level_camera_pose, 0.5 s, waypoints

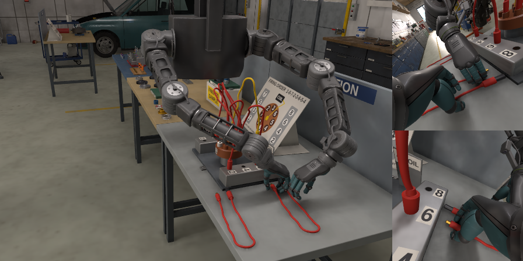R 306 683 1079, -2 99 15, 99 0 15, 25, tips 15 26 125, 21 67 125, 4 66 125, -12 68 121. L 385 659 1012, -3 99 12, 95 -1 30, 28, tips 15 -25 124, 21 -68 125, 4 -69 125, -12 -68 122. Base. Camera 1500, 1 39 92, 100 -2 0
R577671520498599515599500515025t500500500i500500500m500500500r500500500 L596665503497599512595499530028t500500500i500500500m500500500r500500500 B500500500

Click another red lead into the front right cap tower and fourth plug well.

R577672520498599515599500515026t500500499i500501500m500501500r500500501 Lt500501500m500499500
